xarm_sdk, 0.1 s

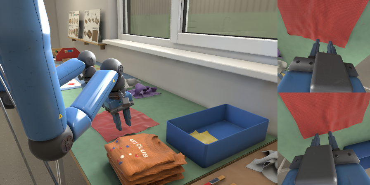R 399 -16 827, 19 0 -98, 98 4 19, 32. L 392 208 827, 18 1 -98, -98 -4 -18, 30. Base. Camera 41 -688 1209, 51 80 -32, 84 -54 0
right.set_servo_cartesian([399.1, -16.2, 826.8, 169.2, 0.1, 92.1])
right.set_gripper_position(285)
left.set_servo_cartesian([391.5, 207.6, 827.1, -169.4, 0.0, -87.9])
left.set_gripper_position(268)
base.move(0.0, 0.0, 0.0)

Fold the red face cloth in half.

right.set_servo_cartesian([421.9, -13.4, 821.7, 173.7, 0.2, 92.6])
left.set_servo_cartesian([412.3, 208.0, 821.0, -173.8, -0.1, -87.4])
left.set_gripper_position(295)
base.move(-0.1, 0.0, 0.0)
